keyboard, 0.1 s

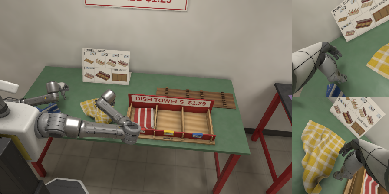R -251 1262 1165, 1 99 -12, -8 12 99, 69, tips 12 9 134, 26 95 135, 7 94 135, -10 44 71. L -609 1244 1305, 5 99 12, 8 12 -99, 69, tips 12 -9 134, 26 -95 136, 6 -93 136, -10 -44 72. Base. Camera 1363, 1 70 72, 100 -1 0

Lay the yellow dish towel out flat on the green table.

R> a2 f3 w20 i1 x1 ring -1 0 0 L> d15 f6 s3 k1 q2 thumb 0 1 0
